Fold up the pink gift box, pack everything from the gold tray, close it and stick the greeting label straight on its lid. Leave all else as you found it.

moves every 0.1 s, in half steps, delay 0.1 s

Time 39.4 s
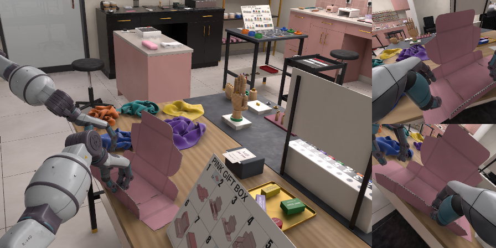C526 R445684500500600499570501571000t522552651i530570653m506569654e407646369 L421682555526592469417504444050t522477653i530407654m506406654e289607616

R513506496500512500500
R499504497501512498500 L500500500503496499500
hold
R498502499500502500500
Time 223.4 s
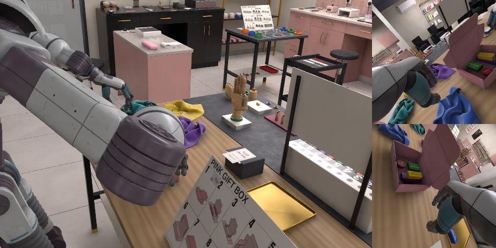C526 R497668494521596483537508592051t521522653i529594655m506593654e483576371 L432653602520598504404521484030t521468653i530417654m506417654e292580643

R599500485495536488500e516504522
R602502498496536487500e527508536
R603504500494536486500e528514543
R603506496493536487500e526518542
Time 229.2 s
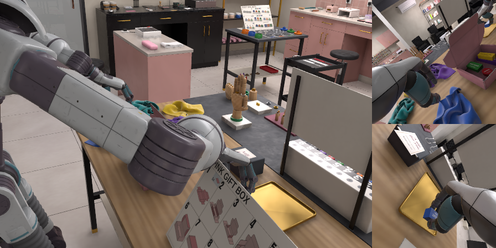C526 R549676485522589460588500548025t520527653i531571656m506574655e493584388 L432653602520598504404521484030t521468653i530417654m506417654e292580643

hold
hold
R466476519500482500500
R432450537500464500500
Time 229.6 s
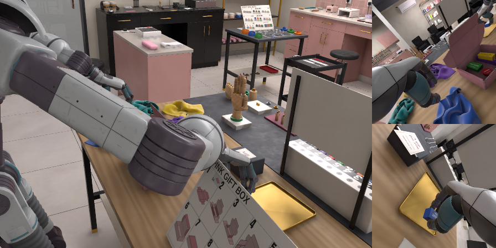C526 R550675485522589460588500547025t521527653i531571656m506574655e493584388 L432653602520598504404521484030t521468653i530417654m506417654e292580643

R418438544500456500500
R415442540500456500500e492468471
R416446538502456501500e493468474
R415450535501458503500
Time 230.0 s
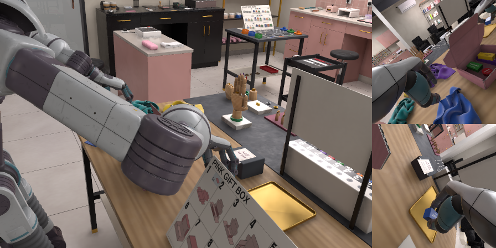C526 R534664493533589468570500571025t521527653i531571656m506574655e491579382 L432653602520598504404521484030t521468653i530417654m506417654e292580643

R409460530499458502500
R403466523499456502500t504520496m500495498
R397482509499456502500
R394498496501456503500e473484460
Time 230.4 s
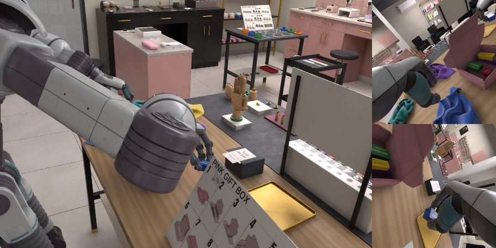C526 R514655500541589480544500590025t521527653i531571656m506574655e488575377 L432653602520598504404521484030t521468653i530417654m506417654e292580643

R394514493501456503500e475490465
R399524501502458501500e480502477
R409532526501458503500e500514504
R421528554499456502500
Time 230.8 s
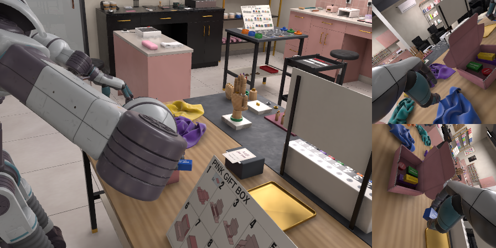C526 R492656501546589494513500599025t521527654i531571656m506574655e483574370 L432653602520598504404521484030t521468653i530417654m506417654e292580643

R434524577499456502500
R445524587501456503500
R456520592501458503500e551512586
R464516594501464503500e553508599
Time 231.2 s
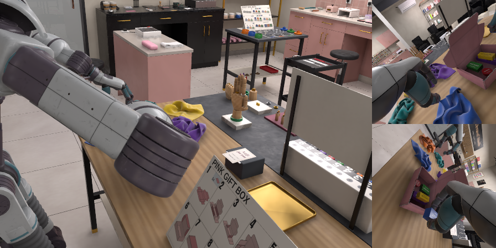C526 R477662516545589509481500598025t521527654i531571656m506574655e490579381 L432653602520598504404521484030t521468653i530417654m506417654e292580643

R467516597499478502500e545524606
R466522599i499485494m500496499e534542611
R467526600502500501500e525550611
R470534595
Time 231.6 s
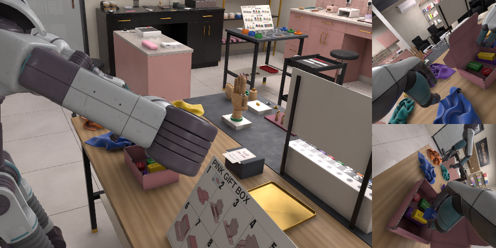C526 R469666537542589516464501593025t521527654i531571656m506574655e500584404 L432653602520598504404521484030t521468653i530417654m506417654e292580643

R481556573
R494572551
R500560522
R500534504
